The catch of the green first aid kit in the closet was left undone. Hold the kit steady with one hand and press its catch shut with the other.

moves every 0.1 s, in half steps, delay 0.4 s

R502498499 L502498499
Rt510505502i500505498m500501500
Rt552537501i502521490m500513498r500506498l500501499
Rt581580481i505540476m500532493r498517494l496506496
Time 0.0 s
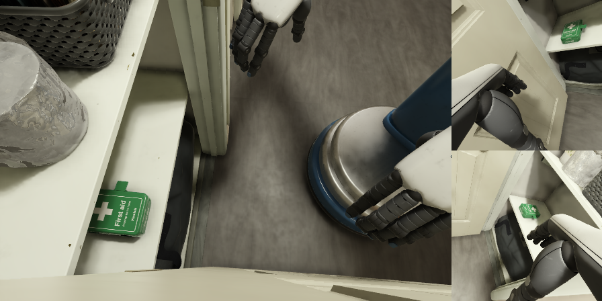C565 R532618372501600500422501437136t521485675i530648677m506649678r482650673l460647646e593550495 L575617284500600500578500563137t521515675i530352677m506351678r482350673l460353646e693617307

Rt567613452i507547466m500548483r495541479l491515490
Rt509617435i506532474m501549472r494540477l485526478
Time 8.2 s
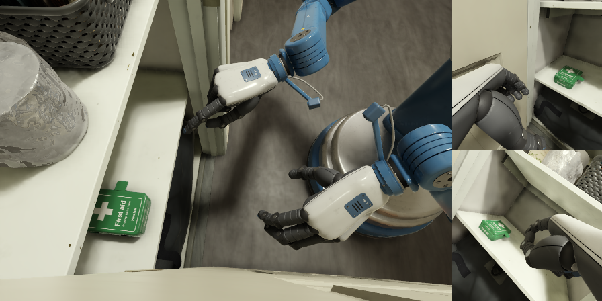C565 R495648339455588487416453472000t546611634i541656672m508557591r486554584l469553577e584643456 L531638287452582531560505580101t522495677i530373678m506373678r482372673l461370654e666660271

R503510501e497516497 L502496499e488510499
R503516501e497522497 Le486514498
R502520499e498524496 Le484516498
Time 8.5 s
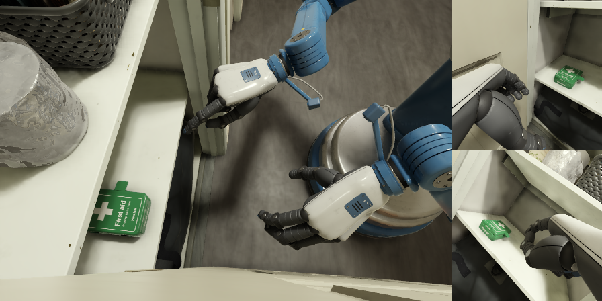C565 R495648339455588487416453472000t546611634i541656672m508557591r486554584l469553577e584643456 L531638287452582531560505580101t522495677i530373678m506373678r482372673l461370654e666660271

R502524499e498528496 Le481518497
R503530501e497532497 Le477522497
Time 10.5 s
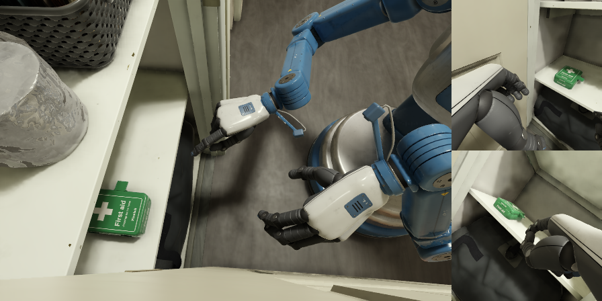C565 R495683339455588487416453472000t546611634i541656672m508557591r486554584l469553577e584679456 L531638287452582531560505580101t522495677i530373678m506373678r482372673l461370654e641682268

hold
hold
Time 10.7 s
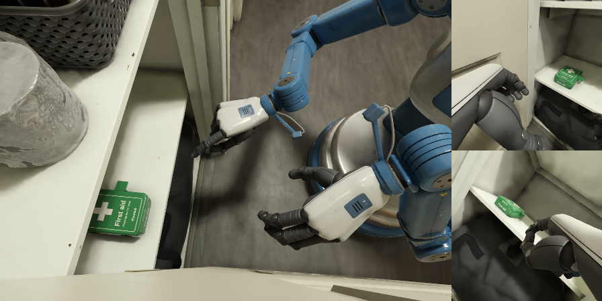C565 R495686339455588487416453472000t546611634i541656672m508557591r486554584l469553577e584681456 L531638287452582531560505580101t522495677i530373678m506373678r482372673l461370654e639683268

hold
hold
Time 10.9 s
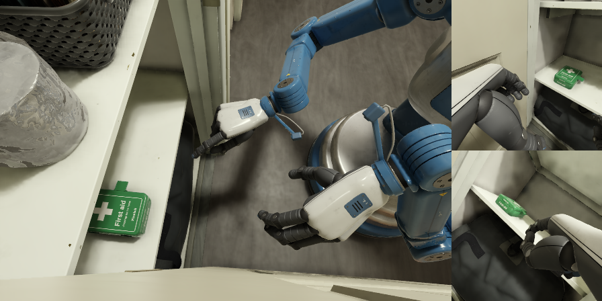C565 R495687339455588487416453472000t546611634i541656672m508557591r486554584l469553577e584683456 L531638287452582531560505580101t522495677i530373678m506373678r482372673l461370654e638683268

hold
L498500501501500502500
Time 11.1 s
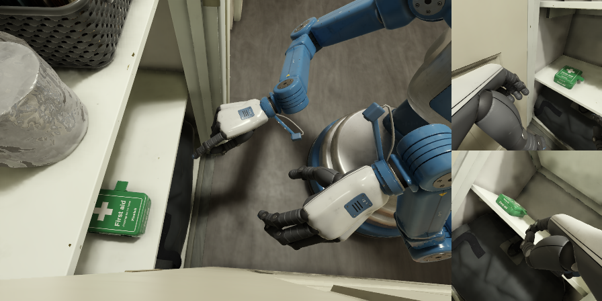C565 R495688339455588487416453472000t546611634i541656672m508557591r486554584l469553577e584683456 L531638287452582531560505580101t522495677i530373678m506373678r482372673l461370654e638684268

L491500504
L482498508e495494498
L471498513501500502500e489488494
L462500517502500504500e486486493
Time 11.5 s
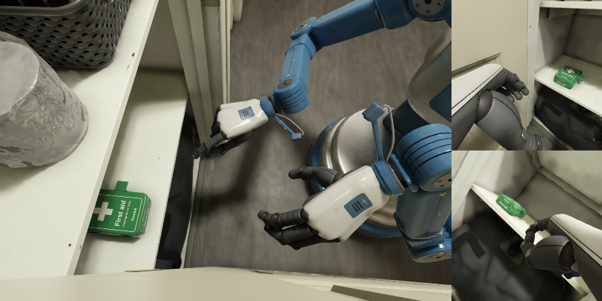C565 R495688339455588487416453472000t546611634i541656672m508557591r486554584l469553577e584683456 L531638287452582531560505580101t522495677i530373678m506373678r482372673l461370654e638684268

L451500522504500505500e482486495
L444500526504502505500e479482496
